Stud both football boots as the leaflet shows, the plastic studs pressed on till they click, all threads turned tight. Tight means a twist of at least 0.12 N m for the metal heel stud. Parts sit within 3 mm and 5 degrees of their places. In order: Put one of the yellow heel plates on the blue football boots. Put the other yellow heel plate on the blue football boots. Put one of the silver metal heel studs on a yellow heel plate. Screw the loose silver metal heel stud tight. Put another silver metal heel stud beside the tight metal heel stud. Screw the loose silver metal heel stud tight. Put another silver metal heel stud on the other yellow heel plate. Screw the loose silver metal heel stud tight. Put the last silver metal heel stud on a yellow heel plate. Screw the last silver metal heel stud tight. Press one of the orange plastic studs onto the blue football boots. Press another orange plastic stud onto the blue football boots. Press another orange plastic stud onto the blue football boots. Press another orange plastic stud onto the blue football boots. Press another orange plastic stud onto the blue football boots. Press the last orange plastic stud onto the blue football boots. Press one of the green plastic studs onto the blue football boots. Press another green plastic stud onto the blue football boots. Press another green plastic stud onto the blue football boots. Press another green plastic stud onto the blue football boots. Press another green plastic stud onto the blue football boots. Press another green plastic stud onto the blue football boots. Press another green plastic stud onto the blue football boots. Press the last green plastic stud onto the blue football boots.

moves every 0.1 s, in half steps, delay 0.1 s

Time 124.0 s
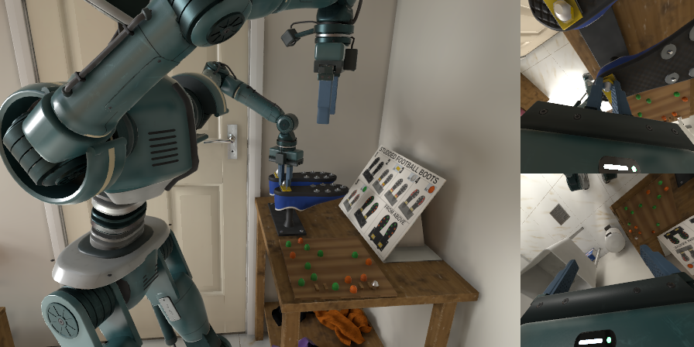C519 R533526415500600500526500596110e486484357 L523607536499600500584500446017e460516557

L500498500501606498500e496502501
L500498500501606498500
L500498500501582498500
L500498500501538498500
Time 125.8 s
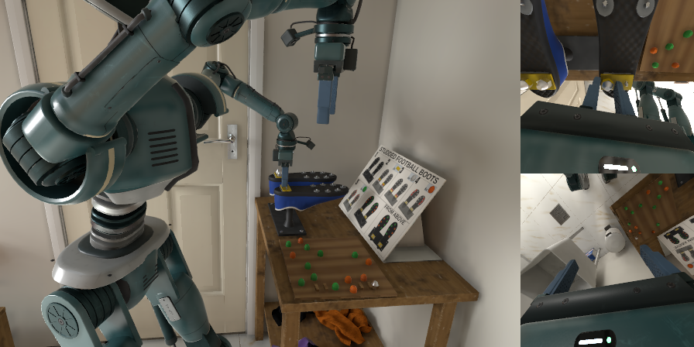C519 R533526415500600500526500596110e486484357 L523606536500600500491500400025e459516557

L500502500500432500500
L500500500500404500500e498504501
L500500500500396500500
L500500500499394502500
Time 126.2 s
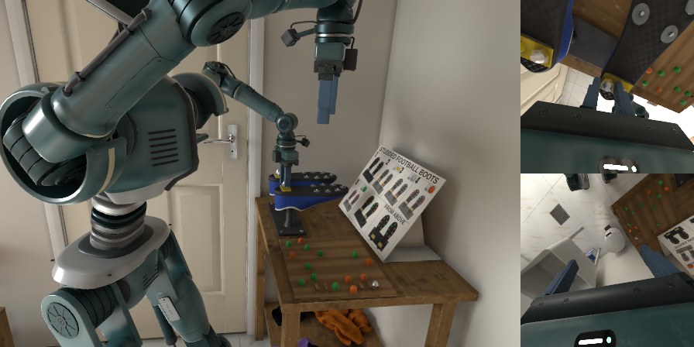C519 R533526415500600500526500596110e486484357 L523606536500600500544500410025e459516557

L501500498499394502500
L501500498500394500500
L500500500500394500500e500502500
L499500502500394500500
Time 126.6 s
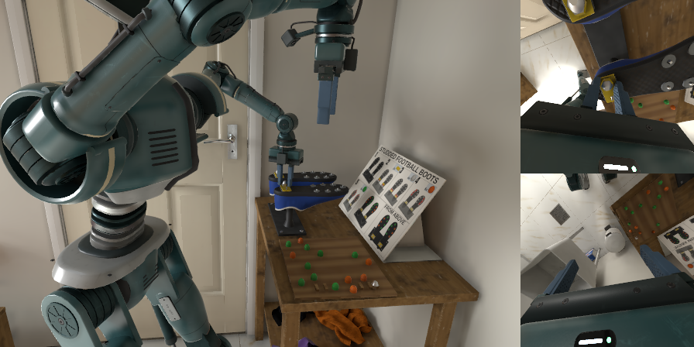C519 R533526415500600500526500596110e487484357 L523606535500600500592500460025e460516557

L500500500500394500500
L500500500499394502500
L500500500498396501500e498504501
L500500500498394499500
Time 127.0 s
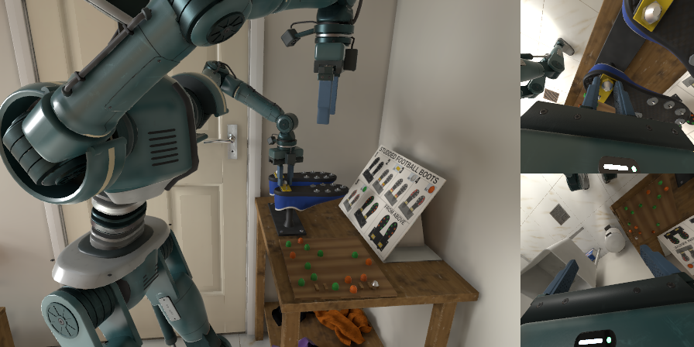C519 R533526415500600500526500596110e487484357 L523606536500600500588500547025e460516557

L500500500500394500500
L500500500499394502500
L500500500499396502500
L500500500500394500500e500506500
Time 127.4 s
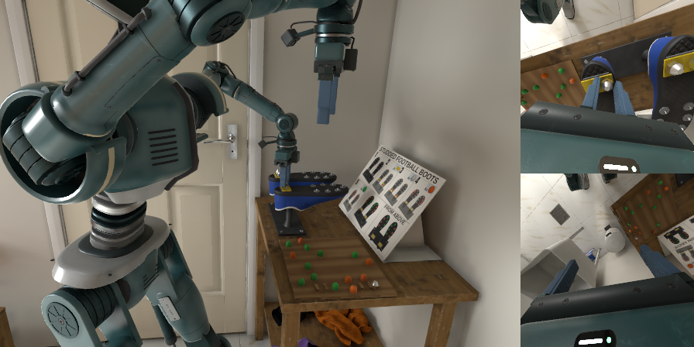C519 R533526415500600500526500596110e487484357 L523606536500600500527500596025e459516557

L500500500500394500500
L500500500500394500500
L500500500500394500500
L500500500498394499500
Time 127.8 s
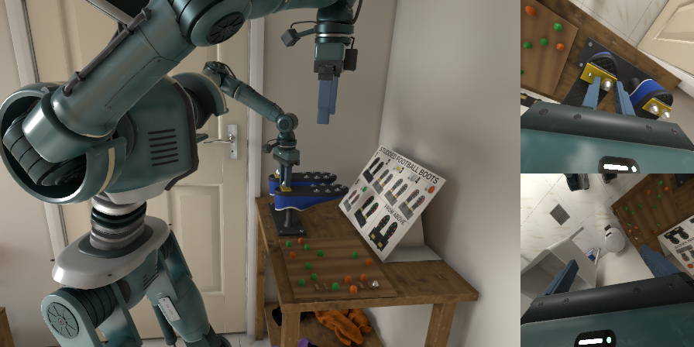C519 R533526415500600500526500596110e487484357 L523606536500600500449500586025e459516557

L500500500498394499500
L500500500499394502500e502504501
L500500500499396502500
L500500500500394500500
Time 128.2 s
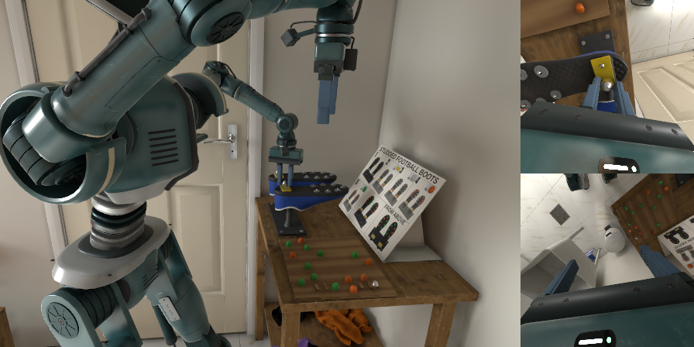C519 R533526415500600500526500596110e487484357 L523606536500600500406500533025e460516557

L500500500500394500500
L500500500500418500500
L500500500500462500500
L500500500500490500500
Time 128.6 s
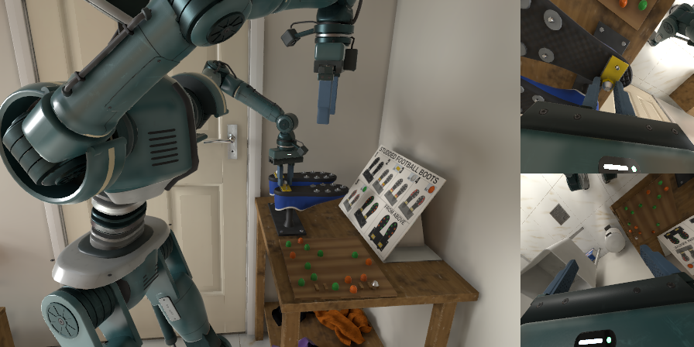C519 R533526415500600500526500596110e487484357 L523606536500600500409500458025e460515557

hold
hold
L500500500500500500475
hold
hold
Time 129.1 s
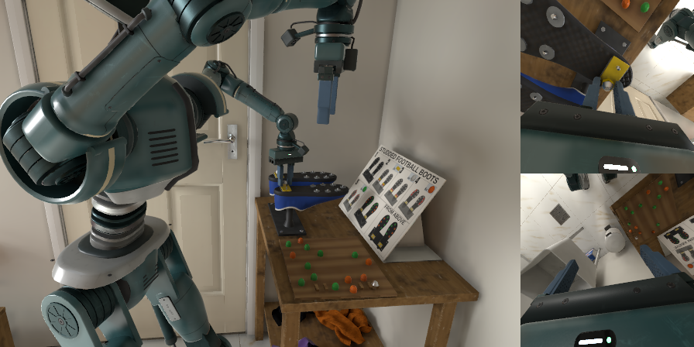C519 R533526415500600500526500596110e487484357 L523606536500600500410500457021e460515557

hold
L500500500500508500500
L500500500500544500500e498506501
L500500500500582500500
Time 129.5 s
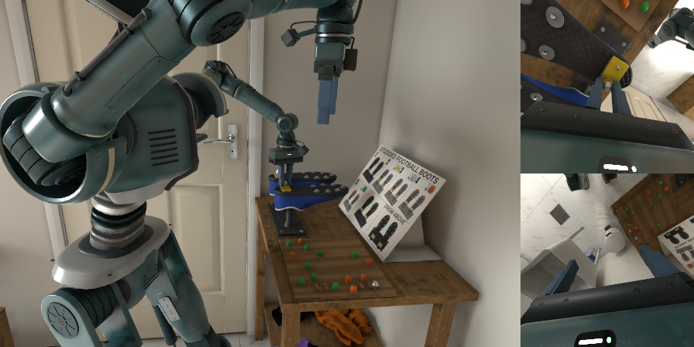C519 R533526415500600500526500596110e487484357 L523606536500600500409500459017e460515557

L500500500501598498500
L500500500501600498500
L500500500500600500500
L500500500500600500500e498504501
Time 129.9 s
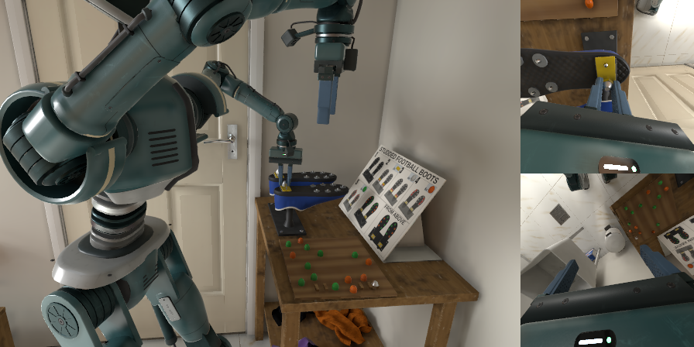C519 R533526415500600500526500596110e487484357 L523606536500600500403500526017e460516557

L500500500500602500500
L500500500501602498500
L500500500501602498500
L500500500500602500500
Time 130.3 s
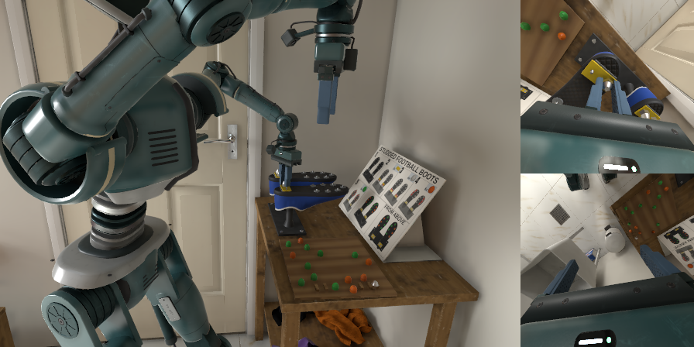C519 R533526415500600500526500596110e487484357 L523606536500600500440500580017e459516557

L500500500500600500500
L500500500501600498500e500506500
L500500500501602498500
L500500500501602498500
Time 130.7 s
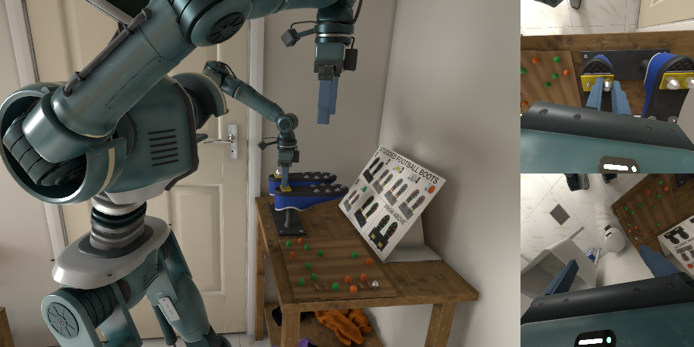C519 R533526415500600500526500596110e487484357 L523607536500600500523500597017e459516557

L500500500501602498500
L500500500501600498500
L500500500501600498500
L500498500502600499500e500506500
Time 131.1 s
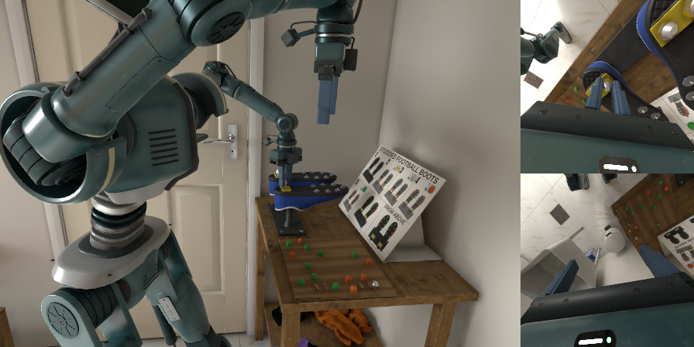C519 R533526415500600500526500596110e487484357 L523607536500600500584500554017e460516557

L500498500502602499500
L500498500501602498500
L500498500501602498500
L500498500501594498500
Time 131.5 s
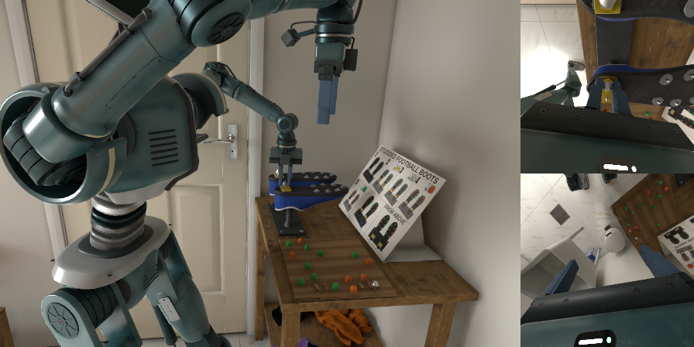C519 R533526415500600500526500596110e487484357 L523607536500600500598500481017e459516557

L500498500500560500500
L500498500500524500500
hold
hold
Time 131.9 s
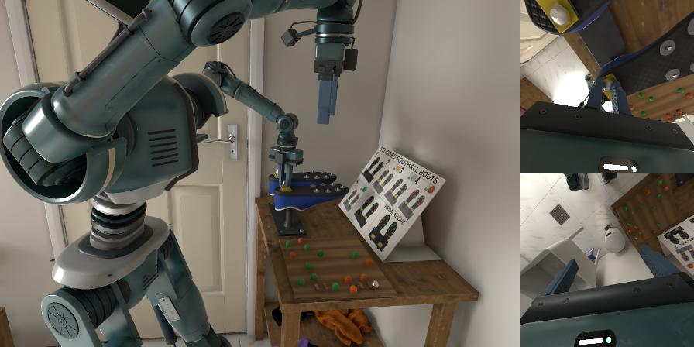C519 R533526415500600500526500596110e486484357 L523607536499600500581500441017e460516557

L500498500501504498510
L500498500501504498505
L500500500500502500500
hold
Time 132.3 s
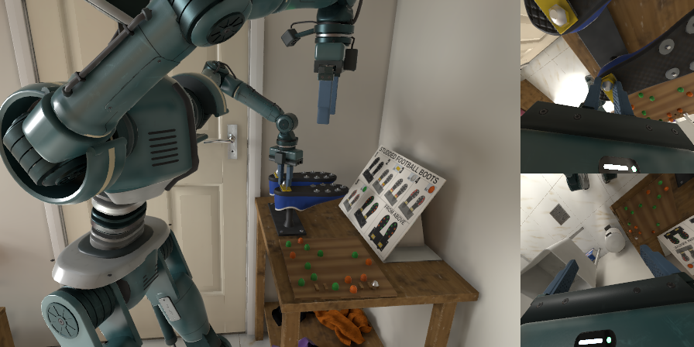C519 R533526415500600500526500596110e486484357 L523606536500600500580500440022e459516557

L500498500
L500480500
L504460495
L516452474500490500500e497510503
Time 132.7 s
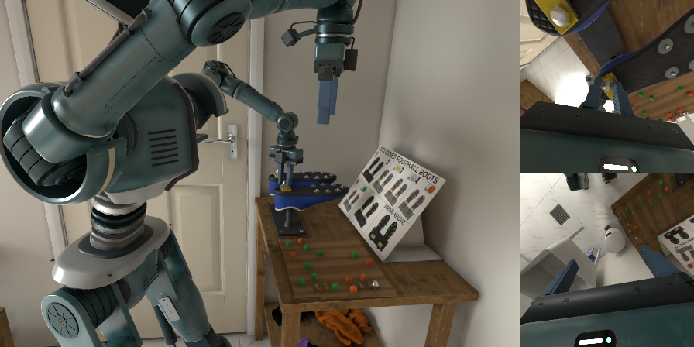C519 R533526415500600500526500596110e486484357 L523606536500600500580500439022e459515557

L532454449500480500503
L546468428500468500500
L552484415499458502500
L555498412499446502500
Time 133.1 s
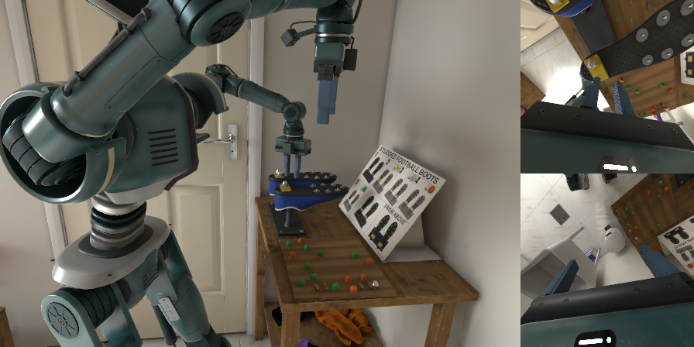C519 R533526415500600500526500596110e487484357 L529595526500600500588500452025e464520557

L555508412500436500500
L555516412500434500500
L555522414500434500500
L555528414498432499500
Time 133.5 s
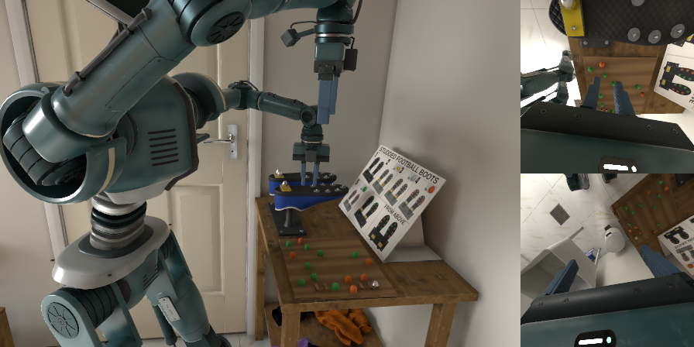C519 R533526415500600500526500596110e487484357 L542596506500600500600500494025e484534554

L554532416498432499500
L552534417500434500500
L552538417500434500500e572546434
L551542419500434500500
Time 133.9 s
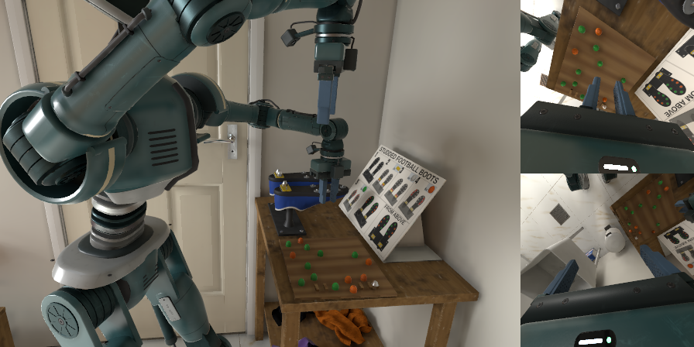C519 R533526415500600500526500596110e487484357 L554603487500600500590500544025e502548542

L551544419500432500500
L551548421500432500500
L550550423498434499500
L548554424499434498500
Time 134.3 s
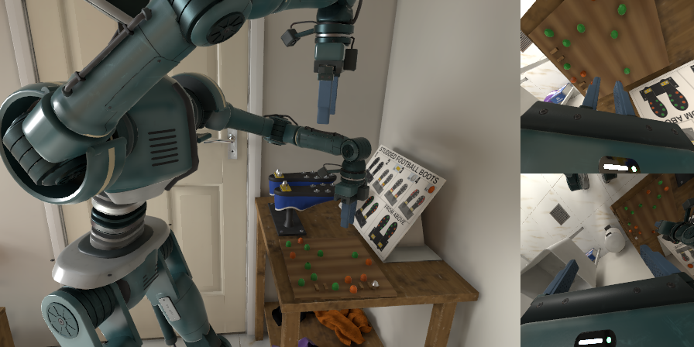C519 R533526415500600500526500596110e486484357 L566613469499600501557500582025e516557526

L546558428501436498500
L543558432500442500500
L539558441498450499500
L530550457499464498500
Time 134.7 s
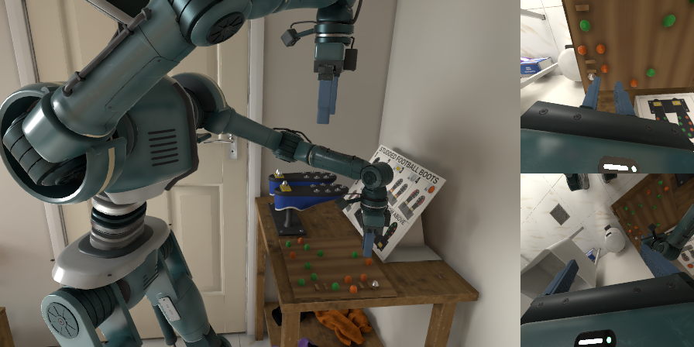C519 R533526415500600500526500596110e486484357 L576625453499600501513500599025e523565506

L518540474501476498500
L510522488500486500500
hold
hold
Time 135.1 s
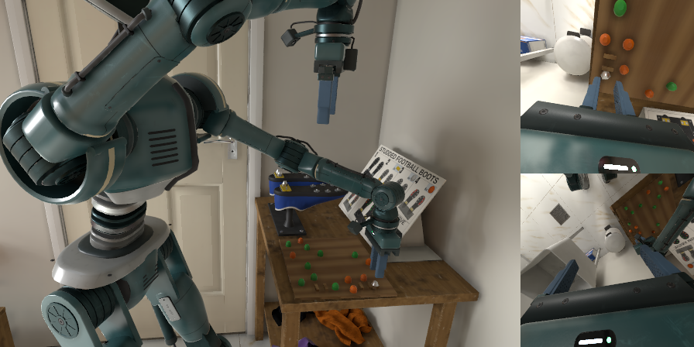C519 R533526415500600500526500596110e486484357 L580634446499600501492499600025e524569496

hold
hold
hold
L502502501
hold
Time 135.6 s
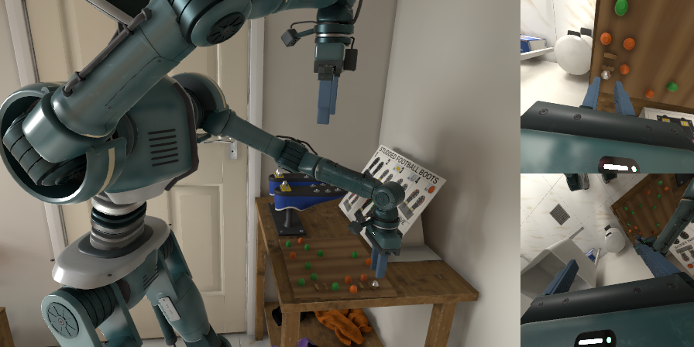C519 R533526415500600500526500596110e487484357 L580634446500600500492500600025e524569496

hold
L500500500
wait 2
L500500500500508500500
L501500498500518500500
L501500498500524500500
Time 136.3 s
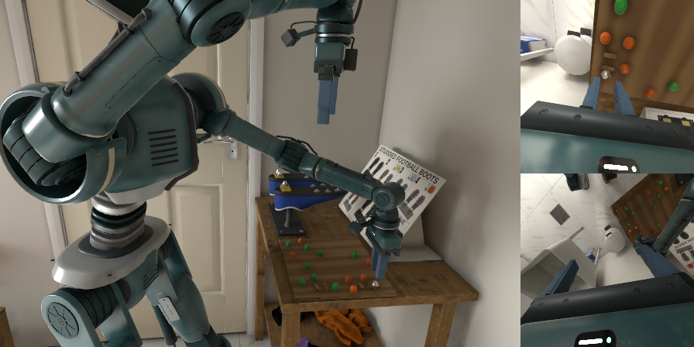C519 R533526415500600500526500596110e487484357 L580634446500600500494500600025e524569496

L501500496500528500500
L501500496500530500500
L501500496500530500500e502492501
L501502498500530500500
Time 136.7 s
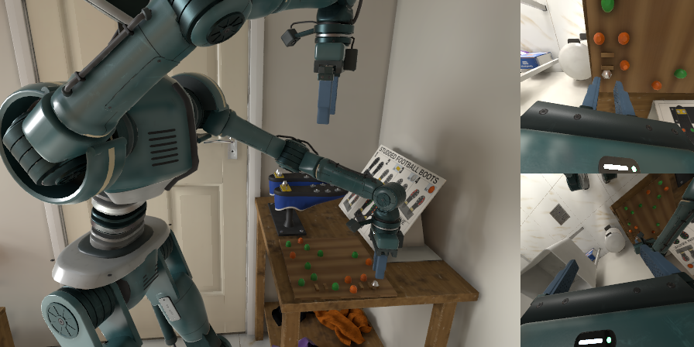C519 R533526415500600500526500596110e487484357 L581634446500600500515500599025e525568495

L501500498500530500500
L501500496498526499500
L501500496499520498500
L500500500500512500500
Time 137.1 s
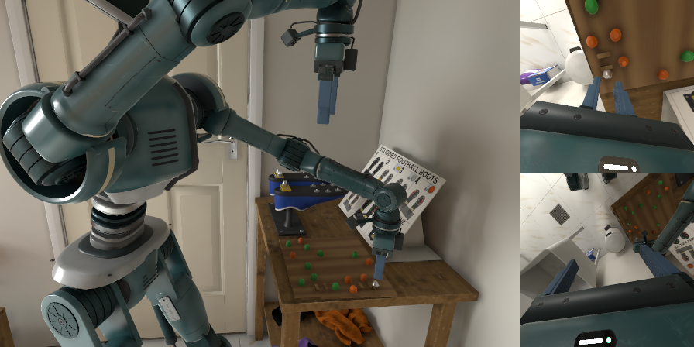C519 R533526415500600500526500596110e487484357 L581634445500600500537500593025e525567495

hold
hold
hold
L500502500500490500503
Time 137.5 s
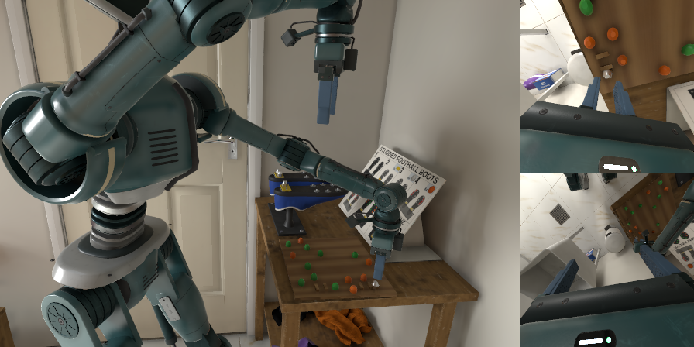C519 R533526415500600500526500596110e487484357 L581634445500600500542500591025e525567495

L500504500500480500500
L499506502500474500500
L498508501500470500500
L498510501500468500500
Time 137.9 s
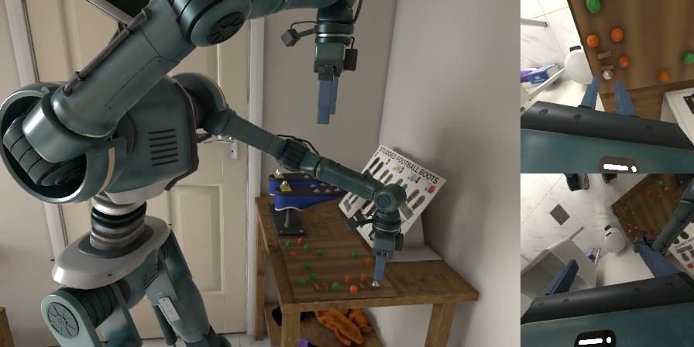C519 R533526415500600500526500596110e487484357 L581635445500600500530500595028e525568495

L499510502500470500500
L499508502500470500500
L500506500500470500500
L500506500500472500500
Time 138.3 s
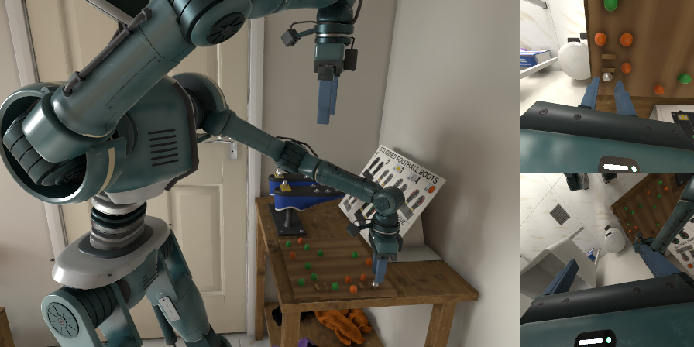C519 R533526415500600500526500596110e487484357 L581636446500600500509500600028e524569494

L499506502500478500500e502498501
L499514502500488500500
L499522502
L500522500
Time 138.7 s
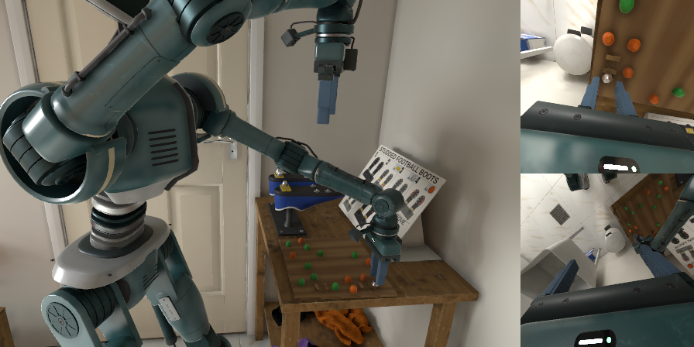C519 R533526415500600500526500596110e487484357 L581638446500600500490500600028e524570494

L500518500
L500514500
L500510500
L501506498
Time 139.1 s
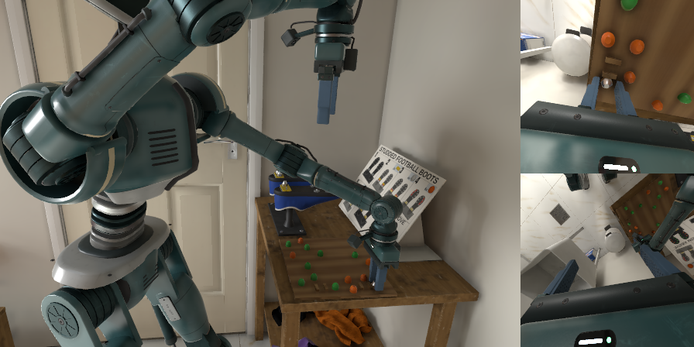C519 R533526415500600500526500596110e487484357 L580643446500600500490500599028e523571493

hold
hold
L499500502500500500472
hold
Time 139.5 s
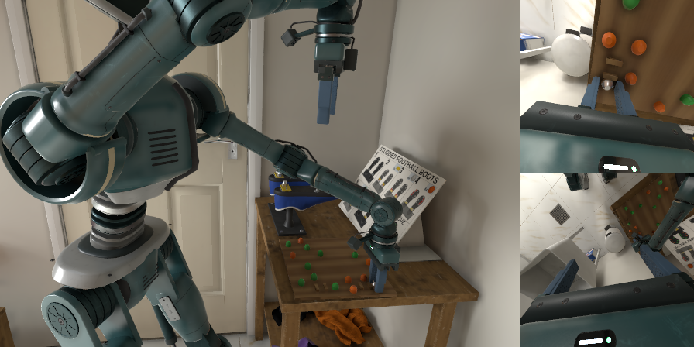C519 R533526415500600500526500596110e487484357 L580644446500600500490500600028e523571492

hold
hold
hold
hold
L499480504
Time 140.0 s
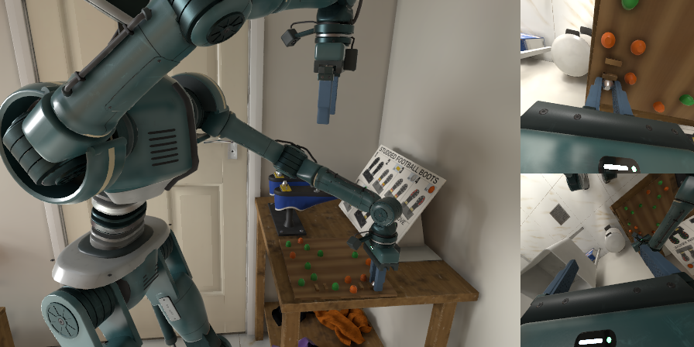C519 R533526415500600500526500596110e487484357 L580644446500600500490500600019e523571492

L493458510500498500500
L478446531500492500500
L463444554502482501500
L454442570499472502500
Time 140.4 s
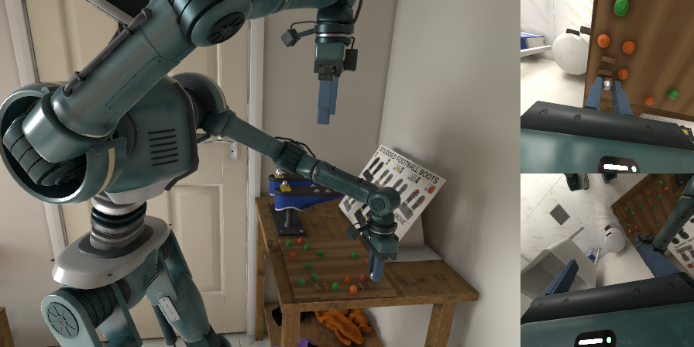C519 R533526415500600500526500596110e487484357 L579638447500600500489500599019e523570499

L449442574499464502500
L446446578499452502500
L443448579499444502500e457472587
L443450581501442502500e453462586
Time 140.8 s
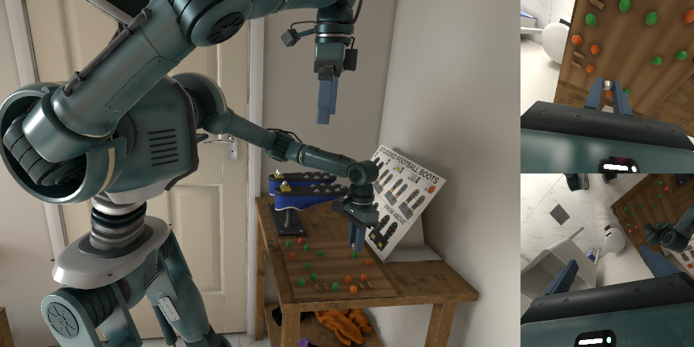C519 R533526415500600500526500596110e487484357 L567623465501600500461501592019e515566520

L444452582501442502500
L444454582499442502500
L444454582499440502500
L442456583499440502500
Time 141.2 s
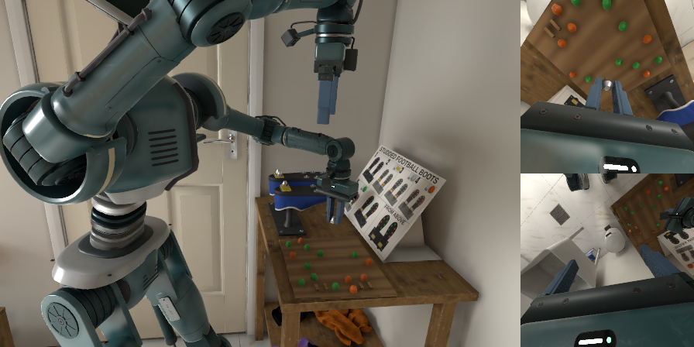C519 R533526415500600500526499596110e487484357 L555613483501600500425500566019e503557538

L442460583499442502500
L444462583499442502500
L444462583499442502500
L441466585499442502500
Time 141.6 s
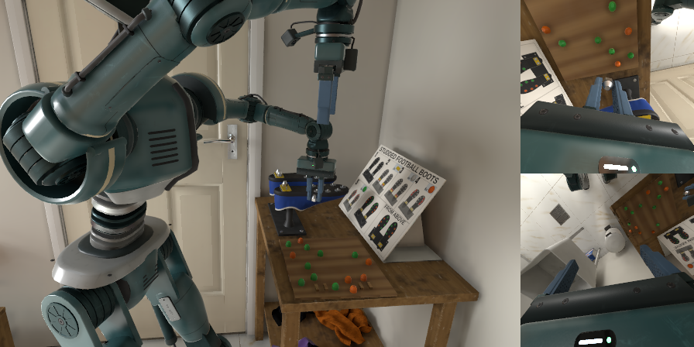C519 R533526415500600500526500596110e487484357 L542603501500600500404500527019e487540552

L441470585500444500500
L446478582500450500500
L451488575499458502500e431424494
L464500556500468500500e452456494
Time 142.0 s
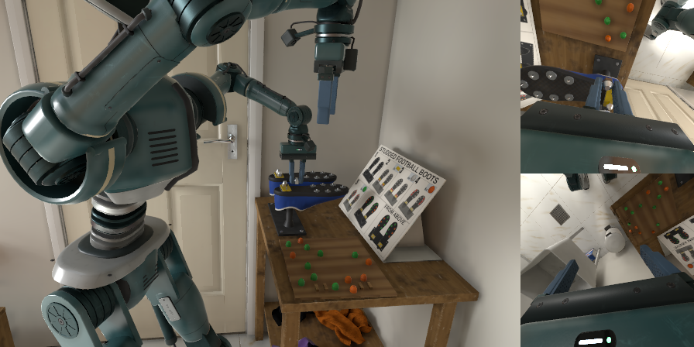C519 R533526415500600500526500596110e487484357 L529597520500600500401500485019e469514556

L477512535500478500500
L489510517502488501500
L496504507
hold
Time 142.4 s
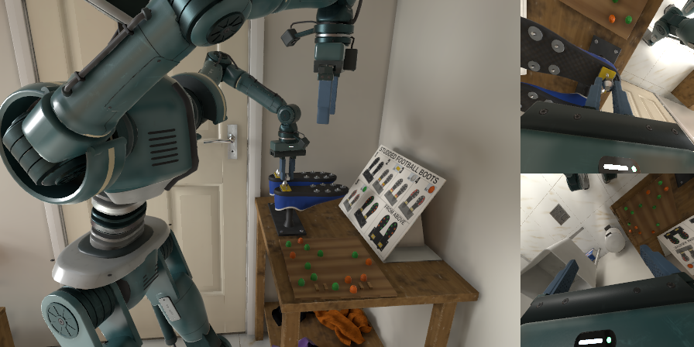C519 R533526415500600500526500596110e487484357 L524598528500600500406500467019e462508554

hold
L501514498
L501526498
L500528500
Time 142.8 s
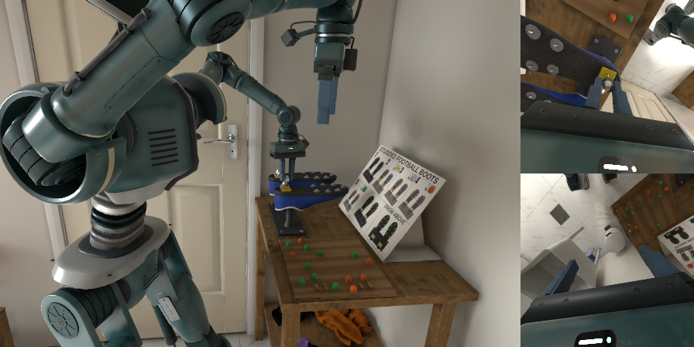C519 R533526415500600500526500596110e487484357 L523600528500600500406500467019e463508554

L500524500
L501518498
L500514500
L500512500
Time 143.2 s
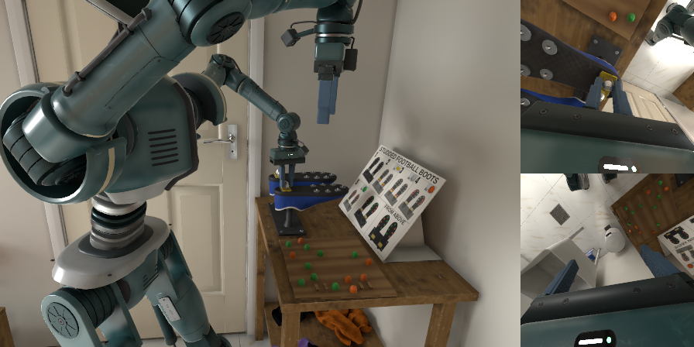C519 R533526415500600500526500596110e487484357 L523605528500600500405500467019e465510555

L500512500500504500500
L500506500500516500500
L500504500500530500500
L500504500500538500500
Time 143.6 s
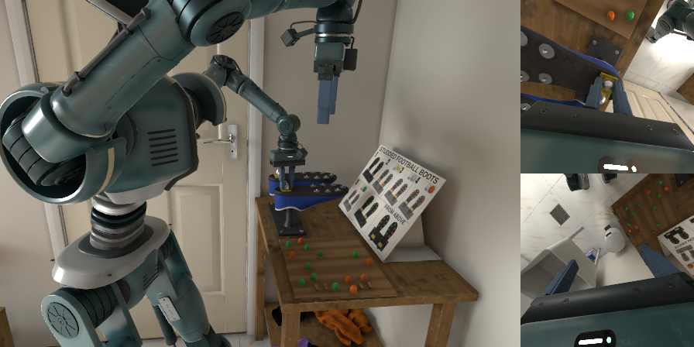C519 R533526415500600500526499596110e487484357 L524606528500600500403500475019e466511555

L500504500500538500500
L500504500500538500500
L500504500500540500500
L500504500500538500500
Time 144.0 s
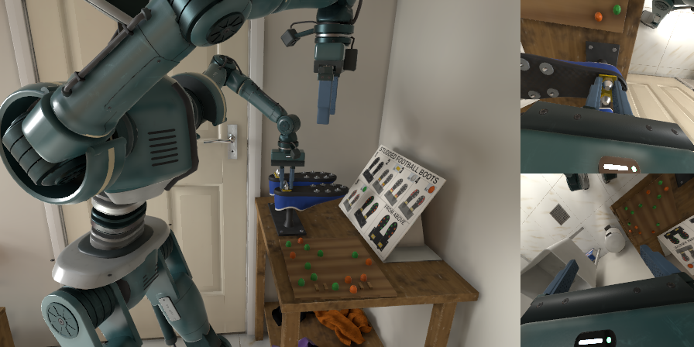C519 R533526415500600500526500596110e487484357 L524606528500600500400500500019e466511555

L500504500500536500500
L500504500500524500500
hold
hold
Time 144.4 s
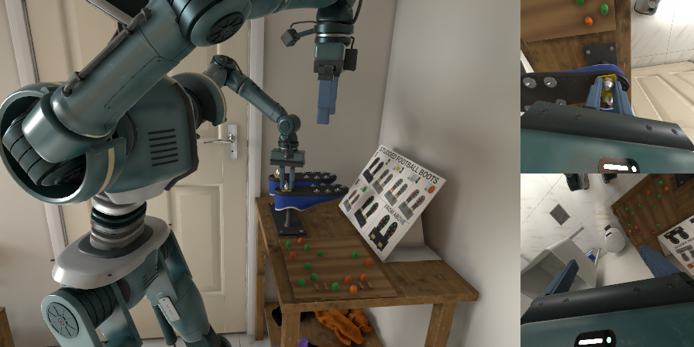C519 R533526415500600500526500596110e487484357 L524606528500600500403500525019e466511555

L500504500500500500510
L500504500500500500506
L500502500500496500500
L499498498500472500500
